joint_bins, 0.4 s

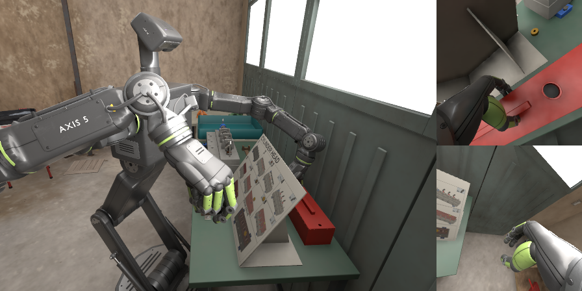R joints 102 80 -75 125 81 -84 44, 412 -326 1135, -1 0 -100, 100 1 -1, 25, tips 15 27 124, 24 67 126, 6 67 125, -10 40 66, -21 39 60. L joints 85 27 -99 63 108 -85 -116, 534 179 894, 28 15 -95, 83 47 31, 50, tips 15 -13 124, 24 -78 125, 6 -78 125, -10 -40 59, -21 -41 53. Torso joints 446. Base. Camera 551 -611 1403, -37 84 -40, 91 42 3

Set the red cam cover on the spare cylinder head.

128 129 128 129 128 128 128 66 128 128 128 128 128 128 128 128 128 128 128 128 128 128 128 131 130 130 132 129 125 131 90 128 128 128 128 128 128 128 128 128 128 127 126 128 127 126 128 128 128 128
